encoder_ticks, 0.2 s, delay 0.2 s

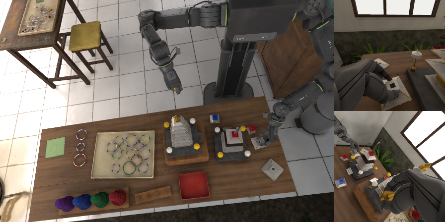R joints 127 107 -110 129 94 -71 -3, 372 -373 1174, 0 0 -100, 89 45 0, 18, tips 12 24 104, 20 54 105, 5 55 105, -9 36 47, -18 35 43. L joints 50 34 -94 88 -6 -36 136, 543 48 861, 19 -61 -77, -96 -29 0, 12, tips 12 -22 104, 13 -55 105, 6 -38 52, -9 -36 47, -18 -35 43. Torso joints 845. Base. Camera 896 -281 2073, -41 -14 -90, -3 99 -14
3490,3267,796,3513,3113,1235,2015,18,12,24,104,20,54,105,5,55,105,-9,36,47,-18,35,43,2614,2430,982,3046,1983,1637,3598,12,12,-22,104,13,-55,105,6,-38,52,-9,-36,47,-18,-35,43,845,0,0,2048

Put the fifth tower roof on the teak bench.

3490,3267,797,3513,3113,1235,2015,3,13,36,101,18,49,104,5,49,103,-9,36,46,-18,34,43,2554,2394,1007,2958,1905,1678,3638,11,12,-22,104,13,-56,105,6,-37,53,-9,-36,47,-18,-35,43,845,0,0,2048
